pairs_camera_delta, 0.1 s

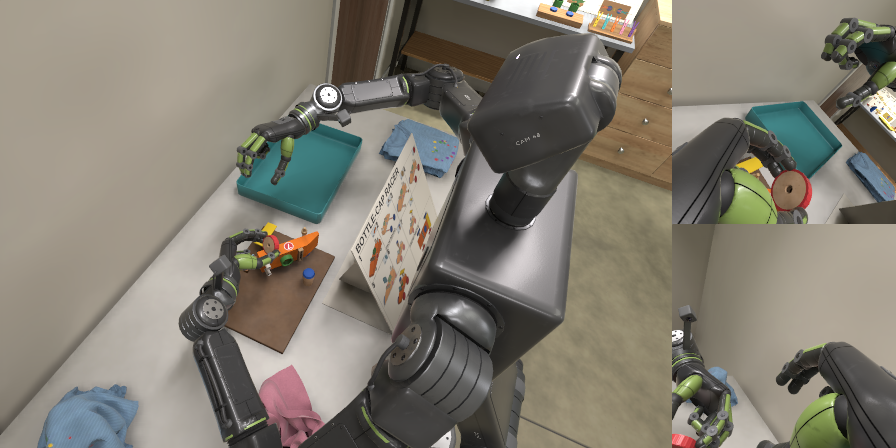R -156 -104 888, -36 93 13, -69 -17 -70, 56, tips 15 12 124, 24 83 126, 6 82 125, -10 40 66, -21 39 59. L -146 45 895, 72 -21 66, 62 61 -49, 35, tips 15 -20 124, 24 -70 126, 7 -71 125, -10 -42 56, -22 -42 51. Base. Camera 963, 11 -62 -78

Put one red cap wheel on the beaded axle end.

R: position x=+0 y=-1 z=+0 rotation rx=+0.1 ry=+0.0 rz=+0.1 grip=+1 thumb thumb_x=+0 thumb_y=+0 thumb_z=+0 index index_x=+0 index_y=+0 index_z=+0 middle middle_x=+0 middle_y=-1 middle_z=+0 ring ring_x=+0 ring_y=+0 ring_z=+0 little little_x=+0 little_y=+0 little_z=-1 | L: position x=-5 y=-13 z=-4 rotation rx=+4.3 ry=+5.1 rz=-6.6 grip=-15 thumb thumb_x=+2 thumb_y=-18 thumb_z=-4 index index_x=-1 index_y=+9 index_z=-2 middle middle_x=+0 middle_y=+8 middle_z=-2 ring ring_x=+0 ring_y=+0 ring_z=+0 little little_x=+0 little_y=+0 little_z=+0
